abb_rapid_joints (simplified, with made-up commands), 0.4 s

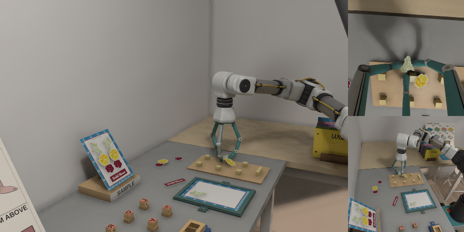R joints 130 51 -89 115 105 -98 -92, 631 -202 18, 0 0 -100, -93 37 0, 30, tips 0 -19 200, 23 13 200, -17 10 199. Torso joints 92. Base. Camera 164 818 464, 55 -80 -24, -83 -56 -1
MoveAbsJ [129.7,50.6,-88.5,115.3,105.3,-98.3,-92.2], v10, fine, tool0;
g_MoveTo 30.5;
Set_thumb [0.0,-19.1,199.6];
Set_index [22.7,12.5,199.6];
Set_middle [-16.9,10.4,199.3];
Set_torso [91.7];
Set_base [0.0,0.0,0.0];

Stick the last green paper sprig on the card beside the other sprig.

MoveAbsJ [129.9,50.3,-88.4,114.6,105.7,-98.8,-92.5], v10, fine, tool0;
g_MoveTo 17.3;
Set_thumb [0.0,-15.3,197.6];
Set_index [14.1,8.8,197.5];
Set_middle [-11.7,6.8,197.8];
Set_base [-0.1,0.0,0.0];
